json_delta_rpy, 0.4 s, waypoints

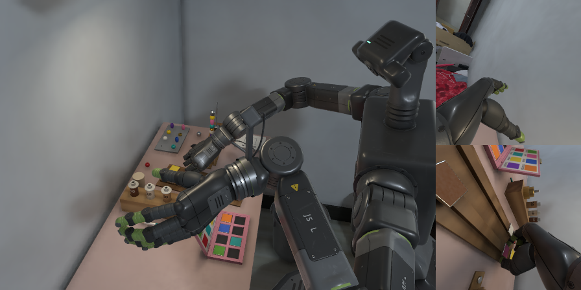R 596 -26 22, 63 -8 -78, 12 99 0, 14, tips 15 27 124, 15 67 125, 6 44 71, -10 41 63, -21 39 57. L 445 468 417, 96 8 -25, 8 -100 1, 96, tips 15 12 123, 21 -106 124, 4 -106 125, -13 -107 122, -28 -104 102. Base. Camera 204 805 824, 27 -75 -60, -93 -36 3

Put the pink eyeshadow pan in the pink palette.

{"right": {"position": {"x": -45.4, "y": 25.2, "z": 27.8}, "rotation": {"roll": 0.0, "pitch": 0.1, "yaw": 2.0}, "grip": 0.00, "thumb": {"thumb_x": 0.9, "thumb_y": 10.1, "thumb_z": -2.0}, "index": {"index_x": 1.7, "index_y": -10.8, "index_z": -3.0}, "middle": {"middle_x": 0.1, "middle_y": 0.1, "middle_z": -5.1}, "ring": {"ring_x": 0.0, "ring_y": 0.0, "ring_z": -4.0}, "little": {"little_x": 0.3, "little_y": 0.0, "little_z": -3.8}}, "left": {"position": {"x": 0.1, "y": 0.1, "z": -0.1}, "rotation": {"roll": 0.0, "pitch": -0.1, "yaw": 0.0}}, "base": {"forward": 0.1, "left": 0.0, "turn_left": 0.0}}
